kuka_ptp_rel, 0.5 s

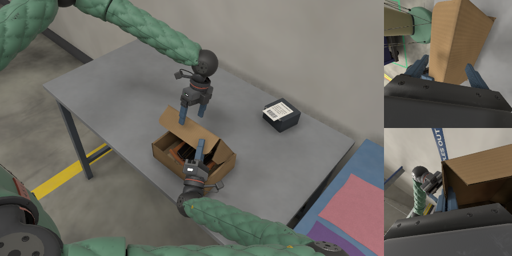R joints 74 40 -123 114 -75 -79 28, 697 -59 216, 75 47 46, 52 0 -86, 2. L joints 103 25 -117 97 115 -74 -29, 738 34 248, -28 0 -96, 96 -1 -28, 89. Torso joints 814. Base. Camera 139 -551 1052, 50 49 -72, 70 -71 1

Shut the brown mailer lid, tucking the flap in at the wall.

R: PTP_REL {A1 -0.06, A2 -0.07, A3 0.06, A4 -0.29, A5 -0.47, A6 -0.11, A7 0.09}
R: GRIP(3.5)
L: PTP_REL {A1 -0.17, A2 -0.13, A3 0.00, A4 -0.11, A5 -0.09, A6 0.08, A7 0.04}
